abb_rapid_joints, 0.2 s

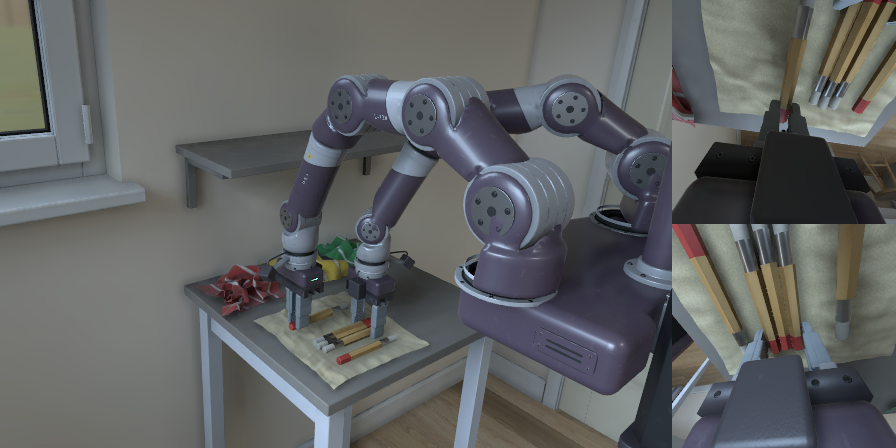R joints -33 58 32 64 0 27 -55, 436 52 796, 0 0 -100, 100 -4 0, 50. L joints -1 55 27 72 0 27 -90, 504 182 824, -1 0 -100, -100 2 1, 16. Torso joints 773. Base. Camera -284 803 1407, 70 -63 -35, -66 -75 5
T_ROB_R: MoveAbsJ [-32.7,57.8,32.1,63.6,0.0,26.6,-54.8], vmax, fine, tool0;
T_ROB_R: g_MoveTo 50.2;
T_ROB_L: MoveAbsJ [-0.9,54.6,27.5,71.6,0.2,26.5,-90.3], vmax, fine, tool0;
T_ROB_L: g_MoveTo 16.3;
Set_torso [773.1];
Set_base [0.0,0.0,0.0];

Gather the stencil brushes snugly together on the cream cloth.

T_ROB_R: MoveAbsJ [-32.7,57.7,32.1,63.6,0.1,26.5,-54.9], vmax, fine, tool0;
T_ROB_R: g_MoveTo 47.6;
T_ROB_L: MoveAbsJ [1.4,52.3,28.8,74.1,0.1,25.0,-93.7], vmax, fine, tool0;
T_ROB_L: g_MoveTo 11.0;
Set_base [-0.1,-0.1,0.0];
